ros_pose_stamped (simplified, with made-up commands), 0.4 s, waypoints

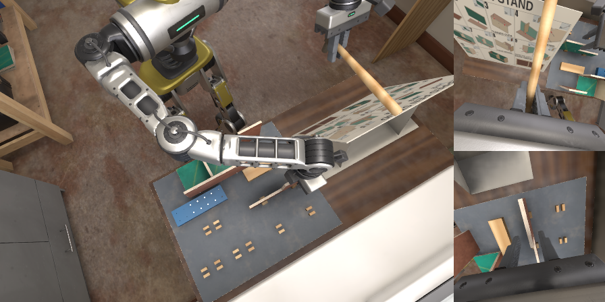R 570 -31 136, 0 -1 -100, 97 -24 0, 36. L 424 227 314, 31 -8 -95, -26 -97 0, 12. Base. Camera 580 -253 806, -29 19 -94, 67 74 -6
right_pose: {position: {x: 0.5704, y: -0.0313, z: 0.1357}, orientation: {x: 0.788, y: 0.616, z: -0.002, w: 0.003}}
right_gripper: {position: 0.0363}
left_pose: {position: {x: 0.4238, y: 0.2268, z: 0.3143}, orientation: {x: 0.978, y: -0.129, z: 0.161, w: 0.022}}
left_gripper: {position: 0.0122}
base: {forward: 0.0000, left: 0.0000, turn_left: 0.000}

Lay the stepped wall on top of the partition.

right_pose: {position: {x: 0.5701, y: -0.0310, z: 0.0787}, orientation: {x: 0.788, y: 0.616, z: 0.002, w: 0.003}}
left_pose: {position: {x: 0.4239, y: 0.2268, z: 0.3148}, orientation: {x: 0.978, y: -0.129, z: 0.161, w: 0.022}}
left_gripper: {position: 0.0000}
base: {forward: -0.0002, left: 0.0000, turn_left: 0.000}
